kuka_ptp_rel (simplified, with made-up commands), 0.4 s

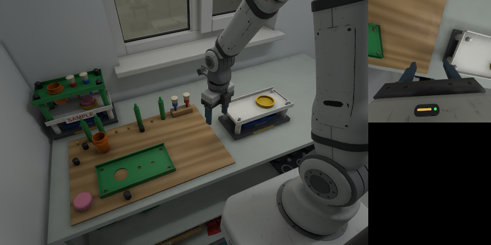R joints -10 17 129 -1 35 -7, 445 63 137, -1 -1 -100, 31 -95 1, 70. Torso joints 503. Base. Camera -70 375 674, 68 -25 -69, -38 -92 -5

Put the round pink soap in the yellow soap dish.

PTP_REL {A1 -13.21, A2 3.15, A3 -2.37, A4 0.60, A5 -0.94, A6 5.95}
